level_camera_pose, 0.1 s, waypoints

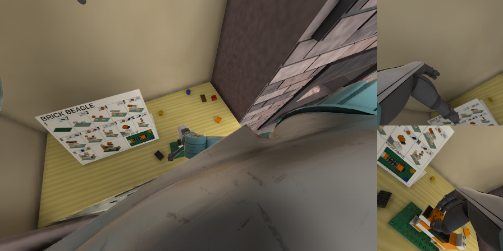R -23 577 224, 0 100 0, -27 0 96, 26, tips 14 24 124, 23 65 125, 6 65 125. L -235 94 375, 0 100 0, 53 0 -85, 96, tips 15 12 123, 21 -106 124, 4 -106 125. Base. Camera 1417, 0 88 47, 100 0 0
R494644306500600500473500596026t500500500i500500500m500500500 L441524344500600500553500415096t500500500i500500500m500500500 B500500500

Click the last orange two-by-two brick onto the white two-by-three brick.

R494644306500600500474500596013t500499500 L441523344500600500553500415096
